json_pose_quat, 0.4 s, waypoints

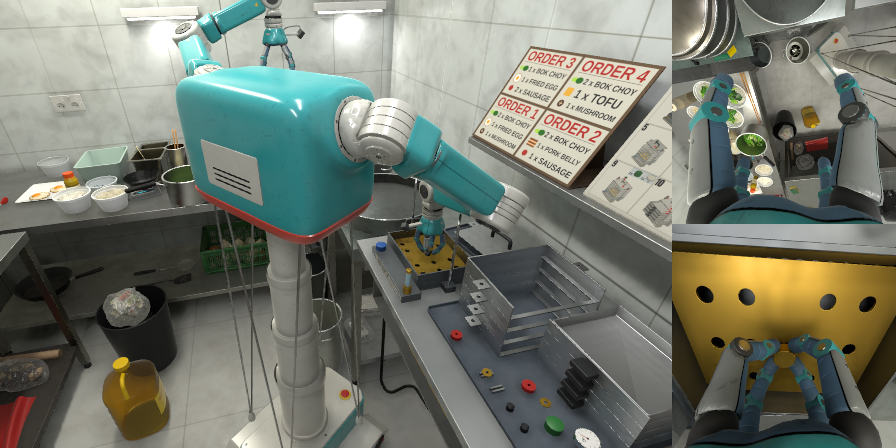R 390 -227 50, 2 -2 -100, 98 21 1, 17, tips 0 -15 122, 15 0 123, 0 16 123, -15 0 123. L 397 416 536, 0 0 -100, 0 -100 0, 126, tips 0 73 123, 73 0 123, 0 -73 123, -73 0 123. Base. Camera -541 -649 746, 65 56 -52, 65 -76 -2
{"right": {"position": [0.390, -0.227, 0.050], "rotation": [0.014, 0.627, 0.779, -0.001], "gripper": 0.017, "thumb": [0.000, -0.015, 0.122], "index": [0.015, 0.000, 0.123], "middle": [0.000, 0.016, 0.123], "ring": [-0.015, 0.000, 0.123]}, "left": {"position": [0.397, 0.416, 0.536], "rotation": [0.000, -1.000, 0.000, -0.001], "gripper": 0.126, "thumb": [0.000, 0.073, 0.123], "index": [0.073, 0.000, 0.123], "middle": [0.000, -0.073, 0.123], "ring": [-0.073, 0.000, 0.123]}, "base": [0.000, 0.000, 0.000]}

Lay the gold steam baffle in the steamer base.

{"right": {"position": [0.391, -0.227, 0.051], "gripper": 0.023, "thumb": [0.000, -0.018, 0.122], "index": [0.019, 0.000, 0.123], "middle": [0.000, 0.019, 0.123], "ring": [-0.019, 0.000, 0.123]}, "base": [0.000, 0.000, 0.001]}
